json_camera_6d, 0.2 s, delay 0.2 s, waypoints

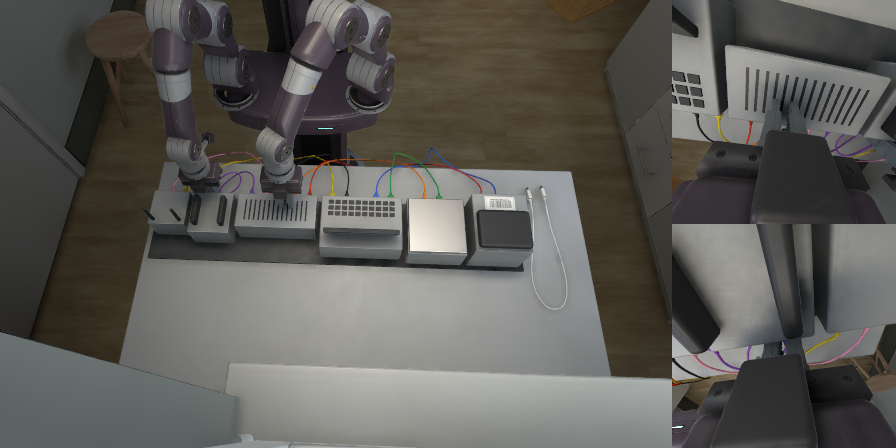R -341 -91 1245, 3 38 92, -100 -4 5, 11. L -128 -57 1172, 1 51 86, -100 -4 4, 13. Base. Camera 1139, -2 -41 -91
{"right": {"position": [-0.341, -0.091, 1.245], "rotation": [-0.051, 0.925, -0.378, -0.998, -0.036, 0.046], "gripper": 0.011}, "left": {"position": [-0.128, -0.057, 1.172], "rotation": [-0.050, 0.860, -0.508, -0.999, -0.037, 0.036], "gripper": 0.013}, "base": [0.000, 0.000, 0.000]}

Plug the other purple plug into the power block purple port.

{"right": {"position": [-0.343, -0.072, 1.237], "rotation": [-0.055, 0.911, -0.409, -0.998, -0.041, 0.042], "gripper": 0.000}, "left": {"position": [-0.127, -0.056, 1.189], "rotation": [-0.047, 0.877, -0.478, -0.999, -0.034, 0.035], "gripper": 0.012}, "base": [0.000, 0.000, 0.000]}
